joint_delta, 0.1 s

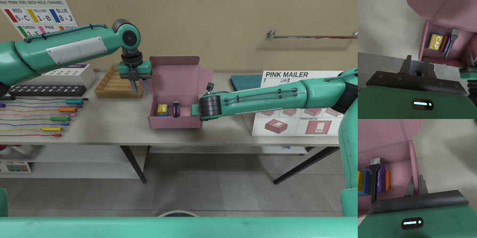R joints 97 34 -108 120 45 -75 97, 603 -105 79, 66 0 -76, 0 -100 0, 9. L joints 104 37 -92 97 102 -94 61, 595 157 206, 0 -1 -100, -1 -100 1, 34. Torso joints 543. Base. Head 0 47. Camera 136 1 534, 68 0 -73, 0 -100 0

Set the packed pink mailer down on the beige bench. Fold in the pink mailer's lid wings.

R480495497489476511508491 L500500500502499500502500 B500500500
